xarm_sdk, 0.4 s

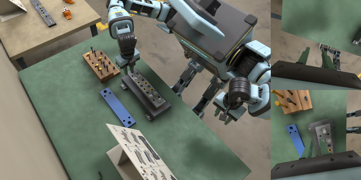R 491 -149 149, 0 0 -100, -99 10 0, 24. L 371 333 173, 0 1 -100, 0 -100 -1, 42. Base. Camera 916 437 1028, -35 -44 -82, -76 65 -3
right.set_servo_cartesian([490.7, -149.3, 149.0, -179.9, 0.0, -95.8])
right.set_gripper_position(182)
left.set_servo_cartesian([370.6, 333.2, 172.7, -179.5, -0.3, -0.2])
left.set_gripper_position(326)
base.move(0.0, 0.0, 0.0)

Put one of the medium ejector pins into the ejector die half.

right.set_servo_cartesian([535.9, -233.8, 150.4, -180.0, -0.1, -95.8])
left.set_servo_cartesian([370.9, 333.0, 172.6, -179.5, -0.2, -0.2])
base.move(0.0, -0.1, 0.0)
